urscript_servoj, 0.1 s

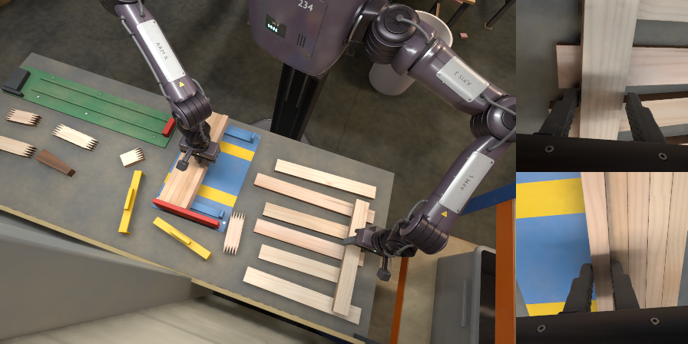R joints 98 17 -123 95 -59 5 -28, 453 -59 77, 0 1 -100, 28 -96 -1, 19. L joints 71 85 -99 87 -58 12 -71, 388 487 41, 6 -21 -98, 27 -94 22, 51. Torso joints 794. Base. Camera 699 261 933, -35 -17 -92, -57 82 6
servoj([1.7154, 0.2883, -2.1445, 1.6667, -1.0213, 0.0904, -0.4869]) # right
rq_move(211) # right
servoj([1.2335, 1.4757, -1.7238, 1.5196, -1.0068, 0.2010, -1.2401]) # left
rq_move(136) # left
set_torso([0.794])
set_base([0.000, 0.000, 0.0000])

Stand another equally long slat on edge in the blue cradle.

servoj([1.7145, 0.2883, -2.1455, 1.6640, -1.0210, 0.0915, -0.4892]) # right
rq_move(178) # right
servoj([1.2334, 1.4749, -1.7236, 1.5163, -1.0082, 0.2035, -1.2422]) # left
rq_move(229) # left
